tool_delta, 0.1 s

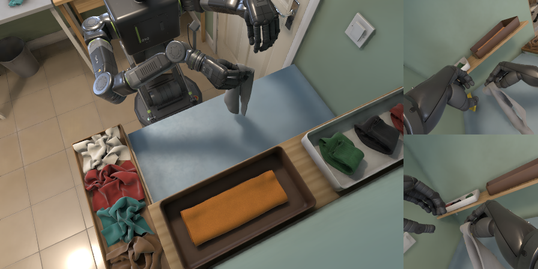R 119 650 490, 95 30 12, 20 -26 -94, 0, tips 15 42 125, 24 53 126, 2 49 126, -12 46 122, -28 49 109. L 142 582 541, 9 95 -30, -28 31 91, 29, tips 15 -25 124, 21 -69 126, 4 -69 125, -12 -69 122, -27 -71 109. Base. Camera 1043, -3 92 40, 100 3 0

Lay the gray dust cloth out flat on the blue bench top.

R500500500t503531485i495481492m503490495l500500500 L502500499500500500499t500500500i500499500m500500500r500500500l500500500 B500500500
